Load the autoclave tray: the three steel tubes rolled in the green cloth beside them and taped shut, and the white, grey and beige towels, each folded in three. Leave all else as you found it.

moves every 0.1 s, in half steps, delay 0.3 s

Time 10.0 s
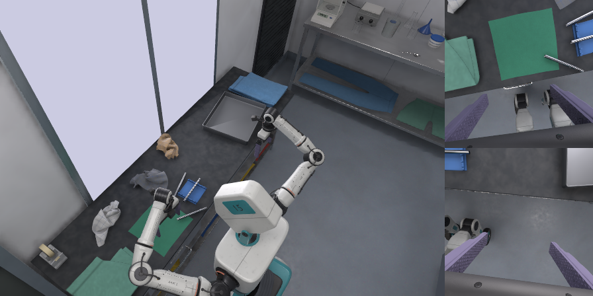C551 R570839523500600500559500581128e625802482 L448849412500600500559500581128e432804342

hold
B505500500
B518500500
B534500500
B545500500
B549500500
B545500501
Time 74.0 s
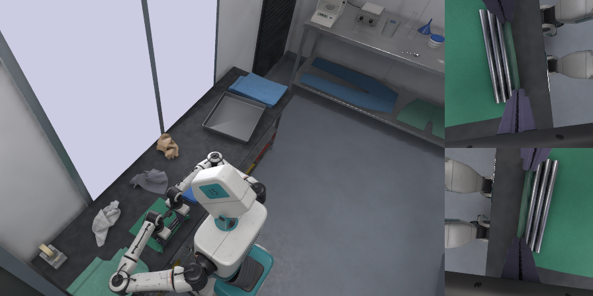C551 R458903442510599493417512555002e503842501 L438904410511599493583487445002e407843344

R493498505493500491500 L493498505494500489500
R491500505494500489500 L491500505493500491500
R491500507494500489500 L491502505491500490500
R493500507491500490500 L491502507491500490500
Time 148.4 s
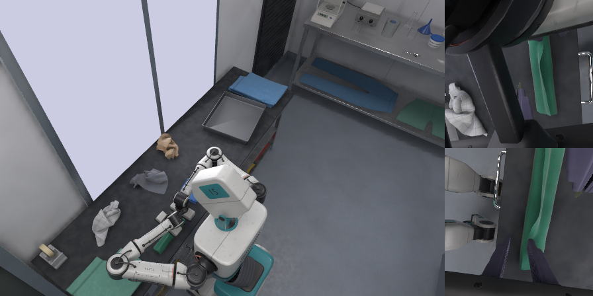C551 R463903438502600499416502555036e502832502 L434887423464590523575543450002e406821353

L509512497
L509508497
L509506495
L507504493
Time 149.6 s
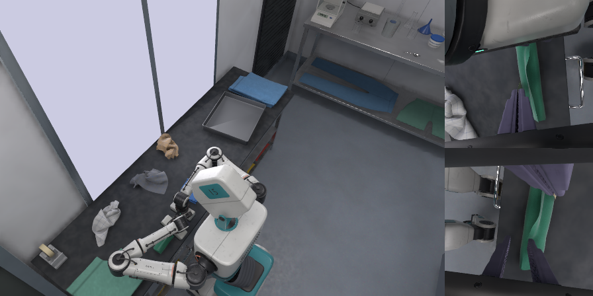C551 R463903438502600499416502555036e502832502 L440892420465590524575543450002e406824357

L502500498
hold
hold
L502502498
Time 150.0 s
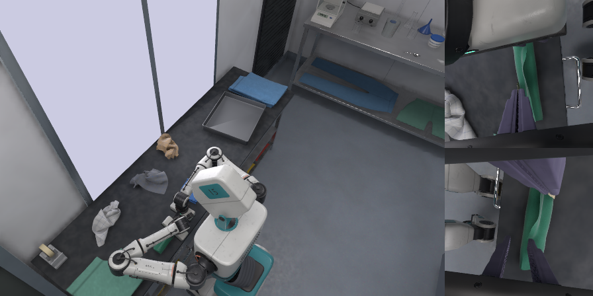C551 R463903438502600499416502555036e502832502 L441893419465590524575543450002e406824358

L505504497498500500500
L507506497
L507506497498500498500
L507506495
L507506495
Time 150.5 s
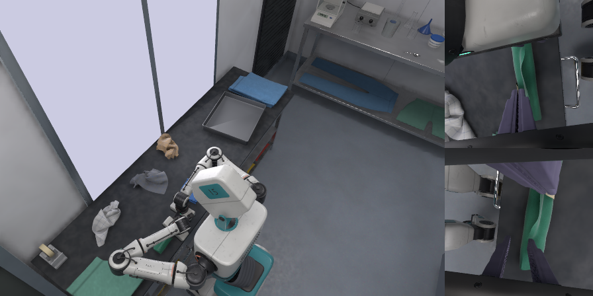C551 R463903438502600499416502555036e502832502 L442893419465591523576542450002e406824358

L507508495498500498500
L507508495
L505510495498500498500
L507510495497500495500
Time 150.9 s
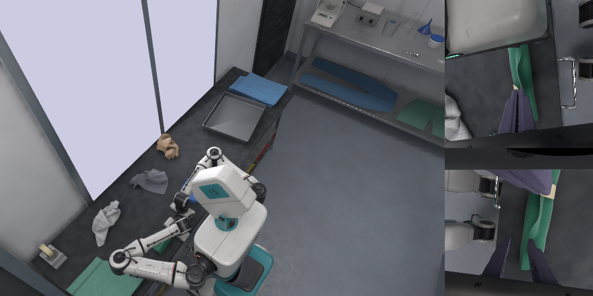C551 R463903438502600499416502555036e502832502 L444894418466591523576541450002e406825359

L507510495497500495500
L505510497497500495500
L505510497497500495500
L505510497497500495500
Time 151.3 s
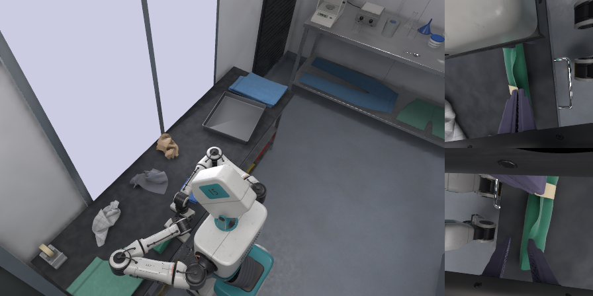C551 R463903438502600499416502555036e502832502 L445896417468592521577538449002e406826359

L505510497497500495500
L502510498497500493500
L502510498497500493500
L502510498497500495500
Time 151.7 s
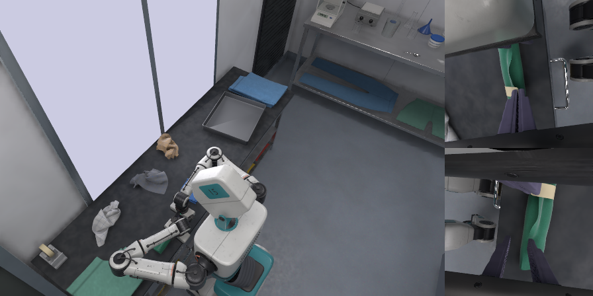C551 R463903438502600499416502555036e502832502 L446899416471594519578534448002e406828359

L502510498495500495500
L502508498495500493500
L500506498e499496494
L500506500498500498500
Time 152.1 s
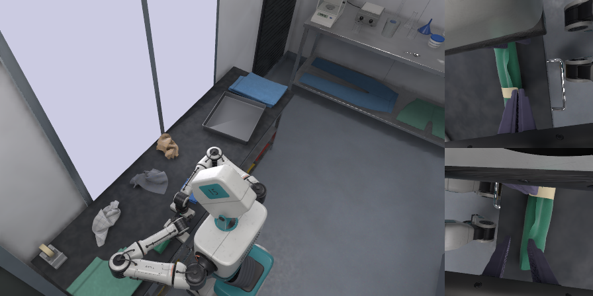C551 R463903438502600499416502555036e502832502 L447901416475595516580530447002e406829357

hold
hold
hold
L500500500499500496514
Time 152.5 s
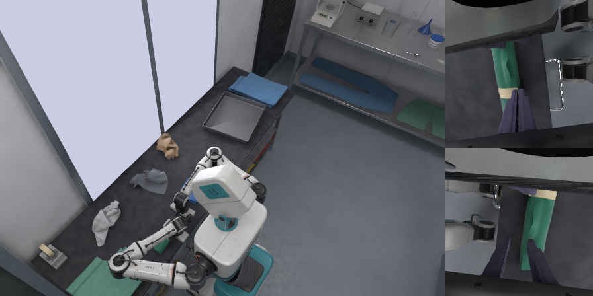C551 R463903438502600499416502555036e502831502 L447902416478596514580526447002e406829357

L500498500497500493519
L500498500495500493500
L500498500493500491529
L498500498492500488500
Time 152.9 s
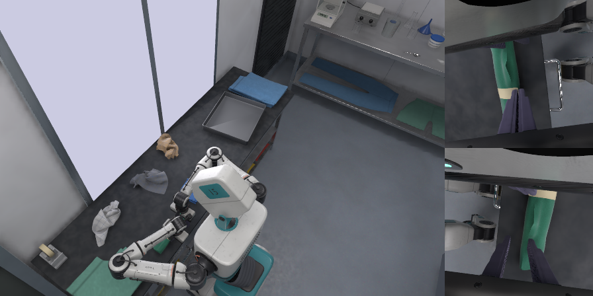C551 R463903438502600499416502555036e502832502 L447902416480597514581524447002e406829356

L498500498492500488520
L498500500493500491500
L500498502493500491510
L500500500493500491500
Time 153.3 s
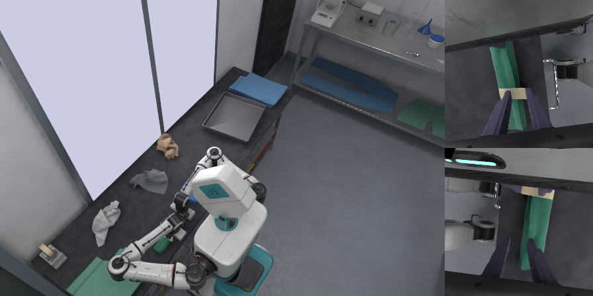C551 R463903438502600499416502555036e502832502 L447902416487599509582516446039e406829354

L498500500493500491500
L498500502495500491500
L498502502495500493500
L498502502497500495500
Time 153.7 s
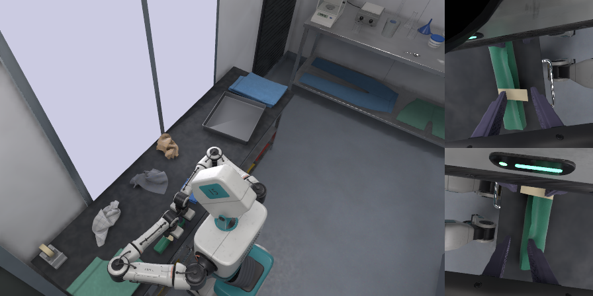C551 R463903438502600499416502555036e502832502 L446902416494600504583507445050e406829353

L498502502497500495500
hold
hold
hold
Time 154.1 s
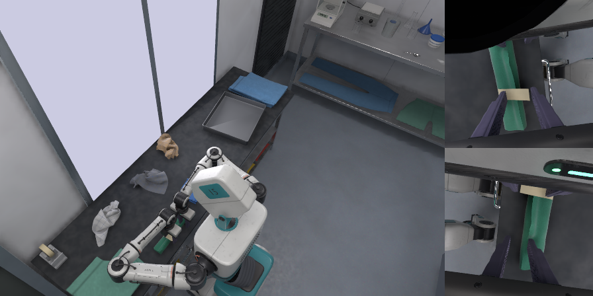C551 R463903438502600499416502555036e502832502 L446902416499600501583501445050e406830353

hold
L500502500
L500506500
L500506500
L500506500
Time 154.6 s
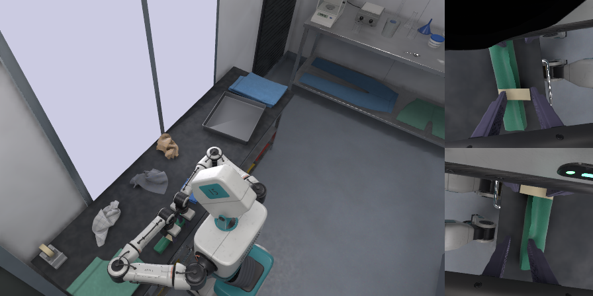C551 R463903438502600499416502555036e502832502 L446902416500600500583500445050e406830353

L500506500
L500506500
L500506500
L500506500
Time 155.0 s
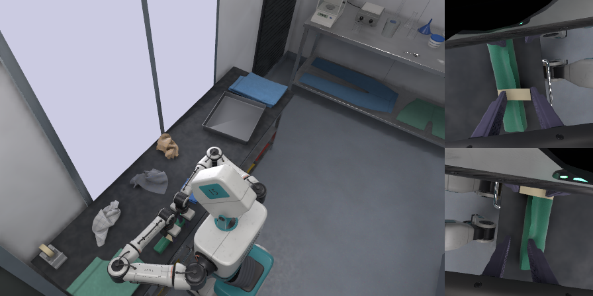C551 R463903438502600499416502555036e502832502 L446904416500600500583500445050e406831353

hold
hold
L500498500
L502494498
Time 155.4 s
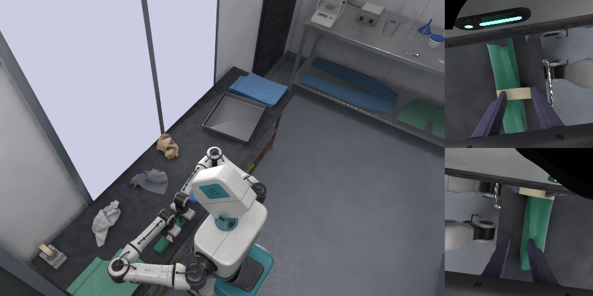C551 R463903438501600499416502555036e502831502 L446904416500600500583500445050e406831353

L504492499
L504490499
L507494497
L509498493
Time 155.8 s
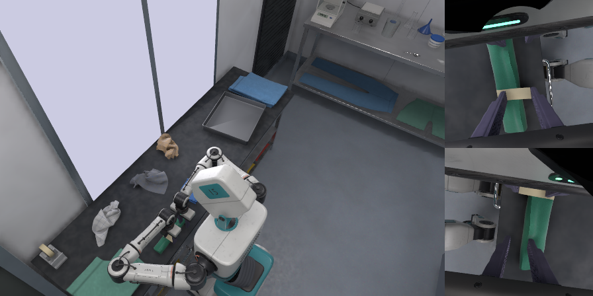C551 R463903438502600499416502555036e502832502 L446904416500600500583500445050e406831353

L514500490
L516502489
L514502488
L512502492
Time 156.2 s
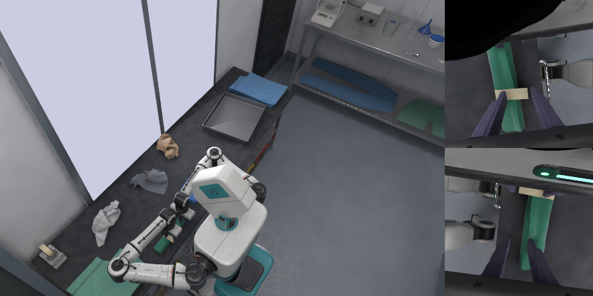C551 R463903438502600499416502555036e502832502 L447902415500600500583500445050e406830353

L507502495
L505502497
L502502498
L502504498
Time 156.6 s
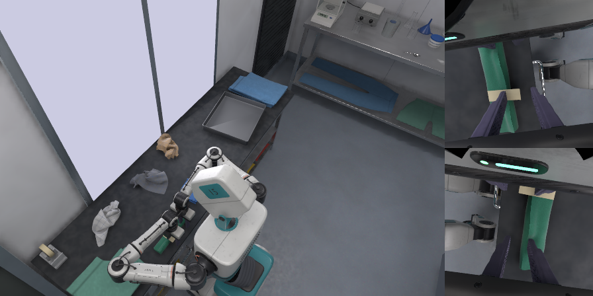C551 R463903438502600499416502555036e502832502 L450903413500600500583500445050e406831353

L500502500
hold
hold
L500500500
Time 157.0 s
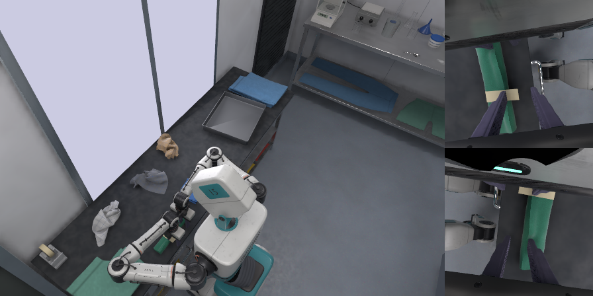C551 R463903438502600499416502555036e502832502 L451903413500600500583500445050e406831353

hold
L500502500
L500506500
L500506500
L500506500
L500506500
hold
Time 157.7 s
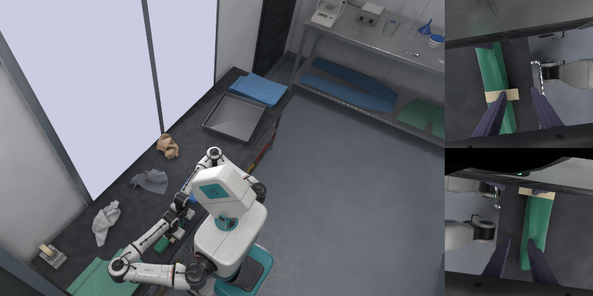C551 R463903438502600499416502555036e502832502 L451904413500600500583500445050e406832353

hold
hold
hold
hold
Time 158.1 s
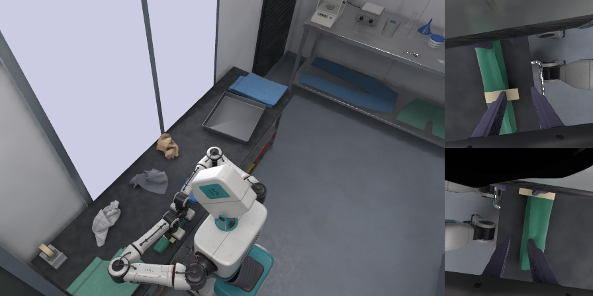C551 R463903438501600499416502555036e502831502 L451904413499600500583501445050e406832353

R500494500500500500504 L500494498498500498500
R500488500500500500507 L497482495
R498482502 L494470497
R498480502502500500511 L492464497
R498478500502500502500 L491464494
R498480498502500502503 L489464494498500500503
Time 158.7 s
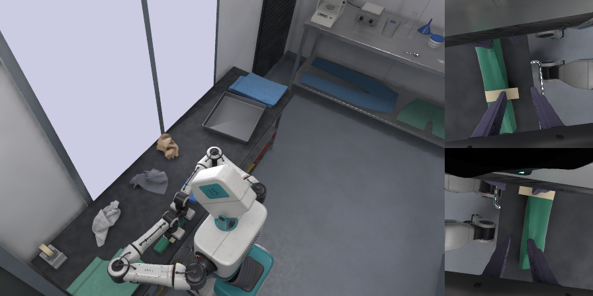C551 R463902438501600499416502555036e502831502 L451903412500600500583500445050e406831353

R500486500 L481464493
R498490500 L471466493500500500507
R496494499 L457468491502500502500
R493498495500500500504 L443466490503500505503
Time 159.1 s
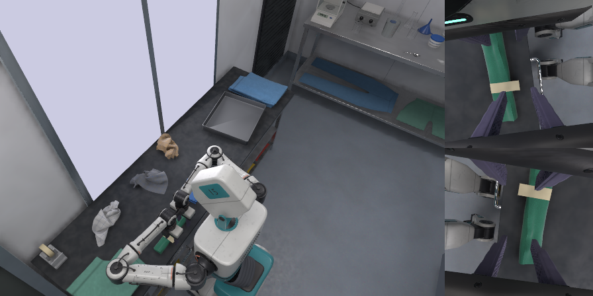C551 R463898438500600500416500555050e502828502 L449896411500600500583499445050e405827350

R488500490 L432466493503500505500
R482498487 L424466493503500505503
R479498482 L419468496503500507500
R475500480500500500504 L417468500505500507504
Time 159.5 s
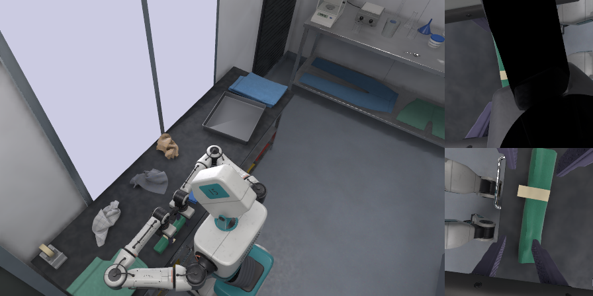C551 R462896437500600500416500555054e501828501 L440887409499600501583501445060e406824342

R473500477 L418470504505500507500e506486479
R472500475 L421474509505500509503e504486489
R470500475 L430478516505500509500e502490502
R468500472500500502504 L439480524505498507503
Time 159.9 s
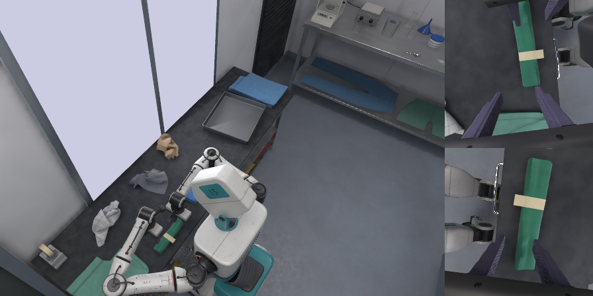C551 R457896433501600500416500555058e497828497 L423880408495600504583506445067e407822334

R470500473 L446484531505500507500
R472500475 L449486536505500509503
R471500477 L449488540507500509500
R473500477500500500504 L446488542507500509500
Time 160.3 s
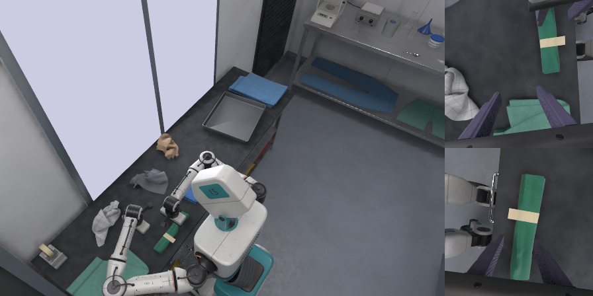C551 R451896428501600500416500555062e491828491 L407875411490599507583512445073e407820333

R479500480 L442490543506500511500
R483500483 L442490545506500511505
R486500487 L444490543508500512500e500492526
R491500492 L444488543508500512503e500492522
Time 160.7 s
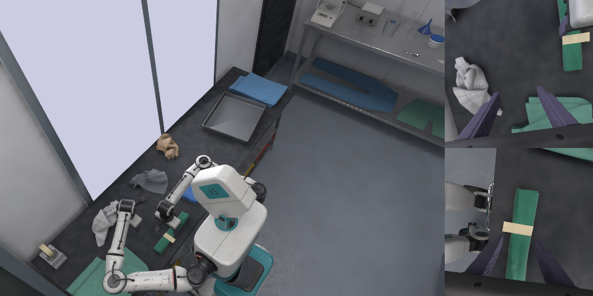C551 R445896422501600501416500555066e487828484 L395872419485598510582519446076e406819339

R497504495 L447488540509500510500e501492529
R498506498500500500503e500502500 L451494538507500509503
R498508500e500500500 L456494533507500509500
R500510500e501500504 L462492530505500507503
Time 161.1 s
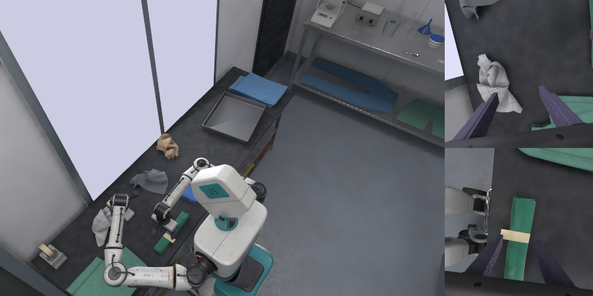C551 R442896419501600501416500555066e485828480 L383869429477596515580528447084e406818345

R500512500 L470496523503500507500
R500508500 L477496518503500505500
R500504500 L486496508
R500502500 L496498501502500502500
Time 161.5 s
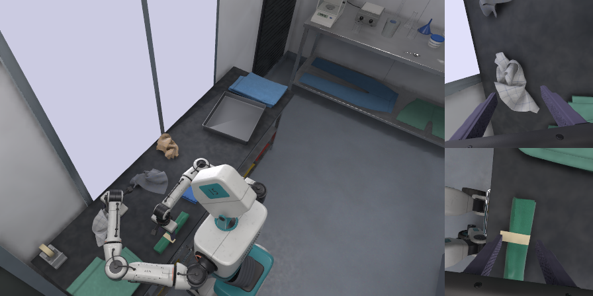C551 R442898419501600501416500555069e485829480 L373868436472594519578534448090e406817351

hold
hold
R500504500500500500495
R502508502500500500490
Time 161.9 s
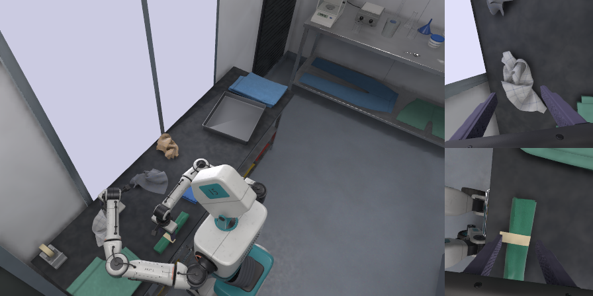C551 R442899419501600501416500555069e485829480 L369867438470593520578536448090e406817353

R502512502
R502512502
R500512500
R500512500
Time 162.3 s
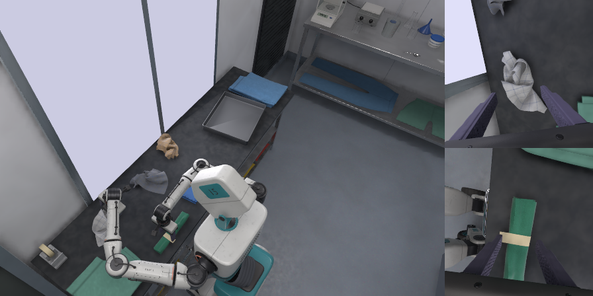C551 R442900419501600501416500555069e485830480 L369867438469593520577537448090e406817352

R500512500
R500510500
R500510500
R500510500
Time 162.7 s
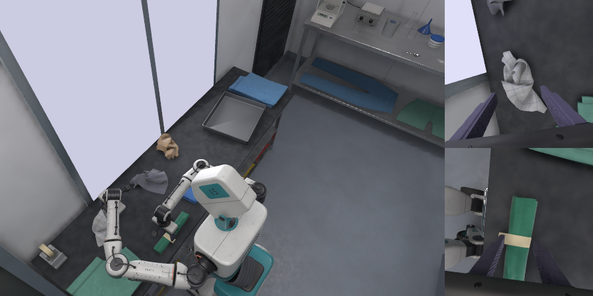C551 R442903419501600501416500555059e485831480 L369867438469593520577537448090e406817352

R500510500
R500510500
R500508500
R500508500
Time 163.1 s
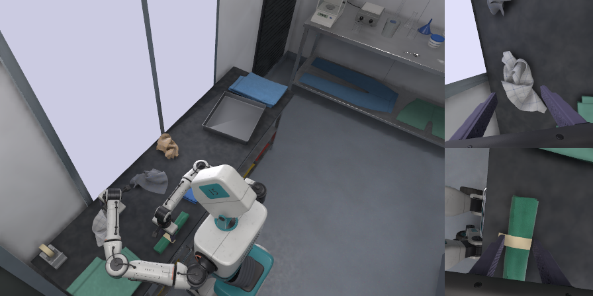C551 R442905419501600501416500555059e485832480 L369867438469593520577537448090e406817352

R500506500
R500504500
hold
hold
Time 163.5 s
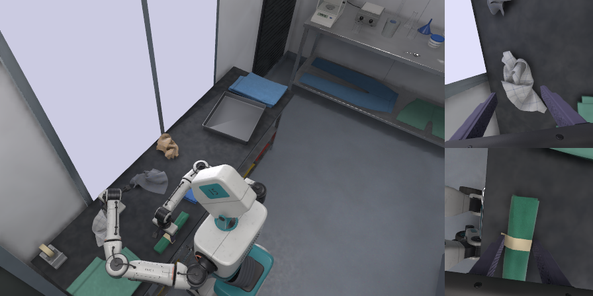C551 R442907419501600501416500555059e485833480 L369867438469593520577537448090e406817352

hold
hold
R500500500500500500495
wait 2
R500500502500500502495
hold
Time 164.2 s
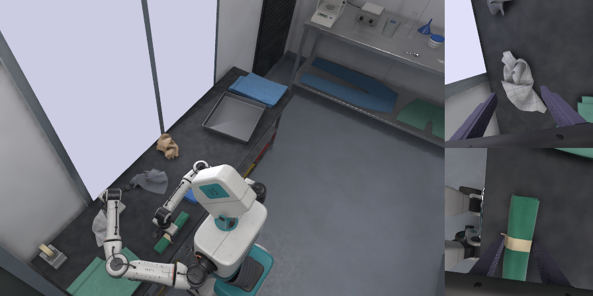C551 R442907419501600501416500555059e485834480 L369867438469593520577537448090e406817352

R498500502500500500495
hold
R498502502500500500495
hold
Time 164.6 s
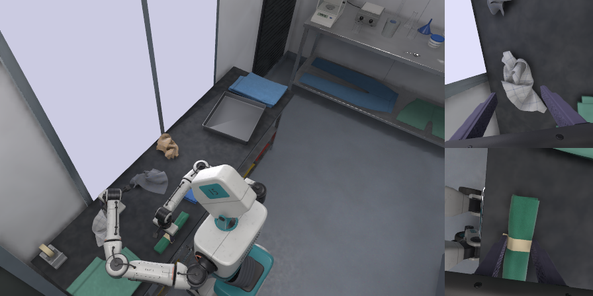C551 R442907419500600500416500555049e485834481 L369867438469593520577537448090e406817352

hold
hold
R498502502502500500495
hold
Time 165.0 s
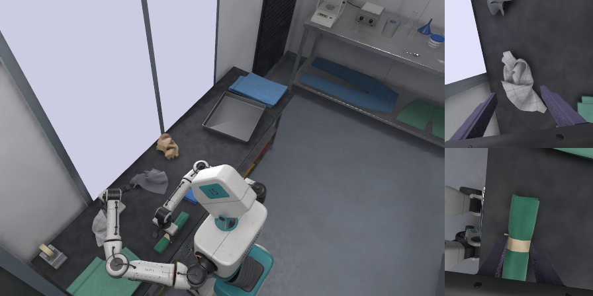C551 R442907419501600500416501555044e485834481 L369867438469593520577537448090e406817352

hold
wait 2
R498498502 L498504502505492497497
R498496502 L493506503507486493496
R498494502 L492506501510482491500
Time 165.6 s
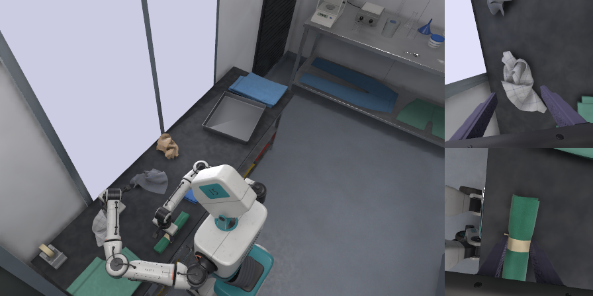C551 R442907419501600500416501554044e485834480 L369867438469593520577537448090e406817352

R498490502 L492506501512478492500
R500488500 L492506501514476490500
R500488500 L490506500514474488495
R500488500 L489508502514472488500
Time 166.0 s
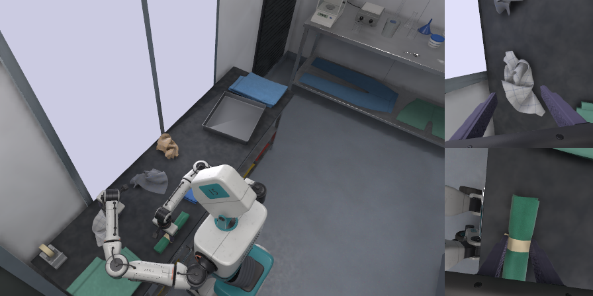C551 R442907419501600501416500555044e485834480 L368868438471593522583536457090e406818352

R500488500 L489508502516470489500
R500488500500500500500 L487508502516468487500
R500486500 L486508500518468487496
R502484502 L486508502518468487500
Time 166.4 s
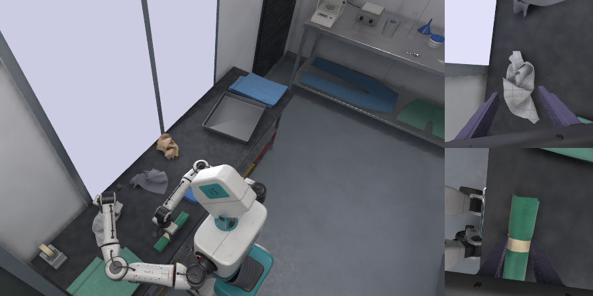C551 R442905420500600501416500555044e485832481 L367869438474593526591533476081e406821350

R504482503 L487508502516470487500
R505482507 L487510502516470487500
R506480511 L486508502516470489495
R506476513 L486510502514472488500
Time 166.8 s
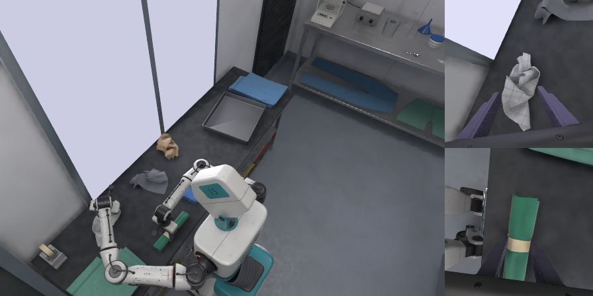C551 R442902420500600500416500555044e485831481 L363871439476591533597524506077e405824348

R508474515 L487510504514474490500
R511474520e509482516 L487510504514476490500
R512472522e513476518 L487510504512478492496
R512472522 L487510504509482493500e499508496
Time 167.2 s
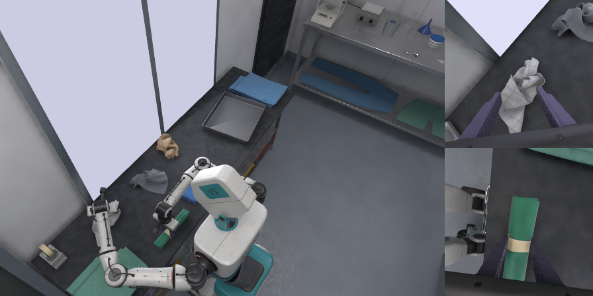C551 R443898421500600500416500555044e486829483 L361873439476590537595514527072e405827346

R512472522 L489514504507486493500e501506496
R512468524 L489508504507490497500
R514472525 L491514505504494499500
R512472526 L493514507
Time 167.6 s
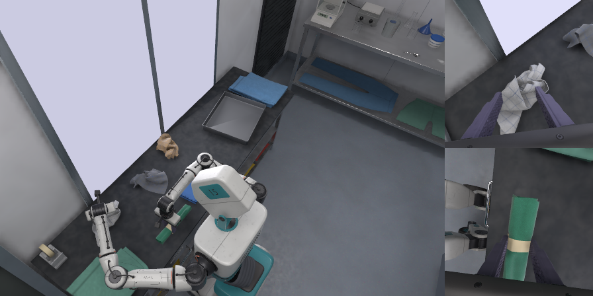C551 R445892426500600500416500555044e489825487 L358876440475587542589503546068e405829344

R512472526 L494516509500500500497
R514472525 L492518509500500500497
R512474522 L494520509500500500497
R510476522 L494522511
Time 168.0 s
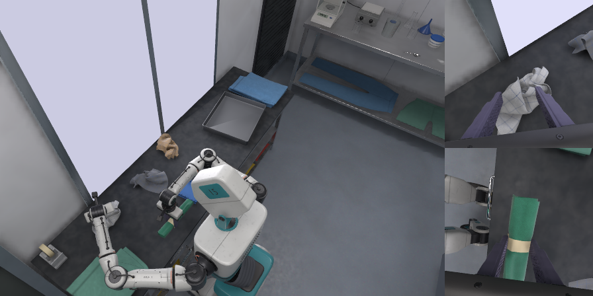C551 R448885432500600500416500555044e493822492 L356879441475586544586500550068e405830345

R511478520 L496522511
R509482518 L494520511
R508484514 L496518510
R506486511 L497514508
